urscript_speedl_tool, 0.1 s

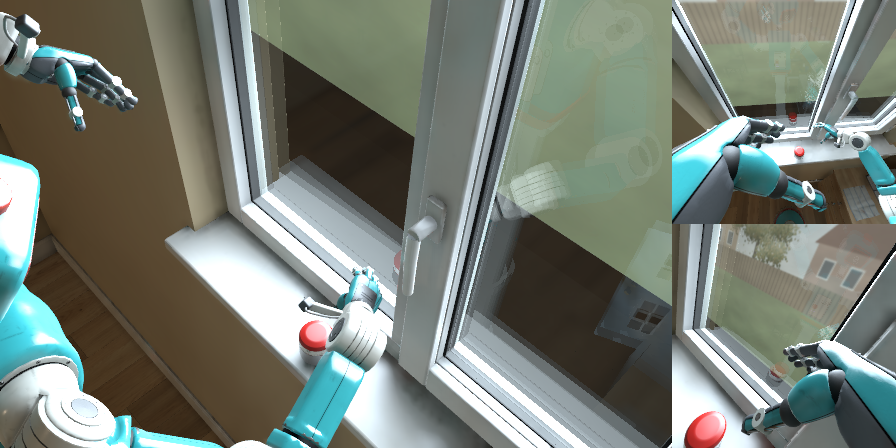R 15 832 599, -32 80 50, 52 -29 80, 63, tips 10 -8 81, 14 70 82, 3 70 82, -8 70 80, -18 68 68. L -250 478 586, 55 67 -50, -46 -26 -85, 63, tips 10 8 81, 14 -69 82, 3 -70 83, -8 -70 80, -19 -69 68. Camera 2308, 0 75 66, 100 0 0

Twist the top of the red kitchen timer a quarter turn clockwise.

speedl(in_tool([0.031, 0.012, 0.035, 0.35, -0.31, -0.54]), a=5) # right
rq_move(0) # right
set_thumb([0.000, 0.000, 0.000]) # right
set_index([0.000, 0.000, 0.000]) # right
set_middle([0.000, 0.000, 0.000]) # right
set_ring([0.000, 0.000, 0.000]) # right
set_little([0.000, 0.000, 0.000]) # right
speedl(in_tool([0.000, 0.000, 0.000, 0.00, 0.00, 0.00]), a=5) # left
rq_move(0) # left
set_thumb([0.000, 0.000, 0.000]) # left
set_index([0.000, 0.000, 0.000]) # left
set_middle([0.000, 0.000, 0.000]) # left
set_ring([0.000, 0.000, 0.000]) # left
set_little([0.000, 0.000, 0.000]) # left
